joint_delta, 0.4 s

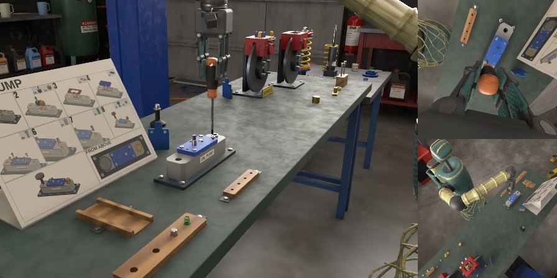R joints 121 12 77 88 121 86 -18, 696 154 254, 1 1 -100, 100 0 1, 31. Torso joints 468. Camera 326 1094 453, 35 -87 -36, -93 -38 0

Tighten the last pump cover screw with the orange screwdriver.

R456510558505454541097492
